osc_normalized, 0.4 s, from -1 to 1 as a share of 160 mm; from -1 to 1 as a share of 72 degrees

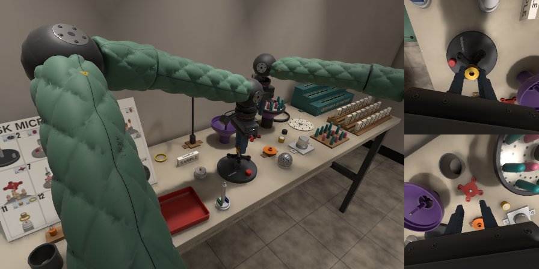R 897 -255 124, 0 0 -100, 6 -100 0, 33. L 707 -88 103, 0 0 -100, 100 -2 0, 27. Camera 104 273 587, 80 -28 -54, -31 -95 4

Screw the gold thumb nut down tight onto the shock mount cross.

[0.000, 0.001, 0.000, 0.000, 0.000, 0.001, 0.39, 0.000, -0.001, -0.061, 0.000, 0.000, 0.001, 0.99]
